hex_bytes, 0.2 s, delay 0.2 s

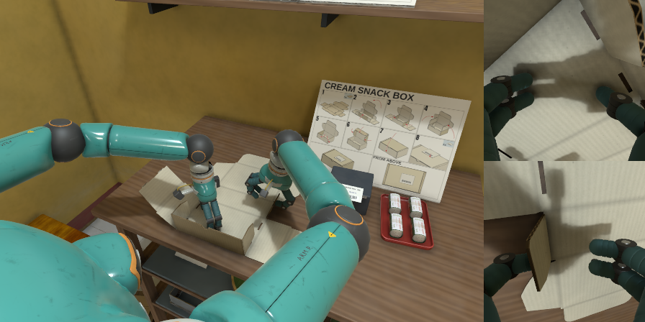R 48 635 666, -19 96 22, -87 -27 42, 47, tips 0 -33 129, 12 32 130, -12 32 130. L -122 661 631, 0 100 -1, -40 0 92, 67, tips 0 43 141, 12 -41 142, -12 -41 142. Base. Camera 676, -2 59 80, 100 4 0

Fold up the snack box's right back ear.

81A8F08BA8047B5805A0780080080080080080080080080080080080080080080069A800800800800800800800800800800800800
